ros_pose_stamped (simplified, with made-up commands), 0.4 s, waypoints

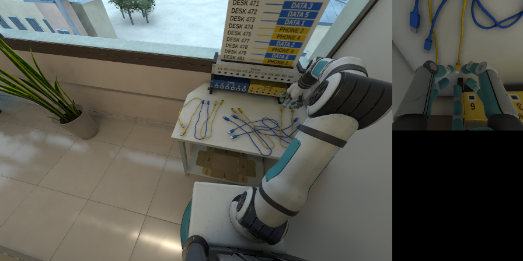R 651 -299 79, 19 -9 -98, 91 40 14, 38, tips 0 -27 146, 25 -8 147, 16 22 147, -16 22 147, -26 -9 147. Base. Camera 15 192 616, 58 6 -81, 9 -100 0
pose: {position: {x: 0.6509, y: -0.2988, z: 0.0788}, orientation: {x: 0.548, y: 0.830, z: 0.015, w: 0.107}}
gripper: {position: 0.0382}
thumb: {thumb_x: 0.0000, thumb_y: -0.0270, thumb_z: 0.1464}
index: {index_x: 0.0254, index_y: -0.0084, index_z: 0.1466}
middle: {middle_x: 0.0159, middle_y: 0.0219, middle_z: 0.1466}
ring: {ring_x: -0.0159, ring_y: 0.0220, ring_z: 0.1467}
little: {little_x: -0.0258, little_y: -0.0088, little_z: 0.1468}
base: {forward: 0.0000, left: 0.0000, turn_left: 0.000}

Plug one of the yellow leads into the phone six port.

pose: {position: {x: 0.6649, y: -0.3023, z: 0.0651}, orientation: {x: 0.583, y: 0.805, z: 0.034, w: 0.105}}
gripper: {position: 0.0379}
index: {index_x: 0.0251, index_y: -0.0079, index_z: 0.1461}
middle: {middle_x: 0.0159, middle_y: 0.0220, middle_z: 0.1461}
ring: {ring_x: -0.0158, ring_y: 0.0217, ring_z: 0.1466}
little: {little_x: -0.0259, little_y: -0.0089, little_z: 0.1467}
